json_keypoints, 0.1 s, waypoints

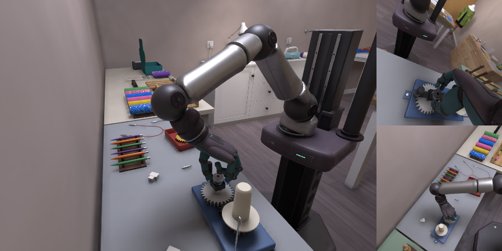R 545 57 84, 0 0 -100, -83 56 0, 33, tips 15 23 124, 24 71 125, 6 71 125, -10 40 66, -21 39 59. Camera 858 360 435, -53 -73 -43, -81 59 -1
{"arm": {"points": [545.2, 56.1, 203.7, 566.9, 41.8, 83.6, 523.3, 71.6, 83.8], "thumb": [15.0, 23.0, 124.3], "index": [24.3, 70.8, 125.4], "middle": [5.9, 70.9, 125.3], "ring": [-9.7, 40.3, 65.6], "little": [-21.0, 39.0, 59.2]}}

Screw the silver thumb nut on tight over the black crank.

{"arm": {"points": [545.1, 56.5, 203.9, 565.9, 42.1, 83.9, 524.0, 71.2, 84.0], "thumb": [15.0, 25.5, 124.3], "index": [23.7, 68.3, 125.4], "middle": [5.9, 68.4, 125.3], "ring": [-9.9, 40.1, 65.5], "little": [-20.7, 39.0, 59.1]}}
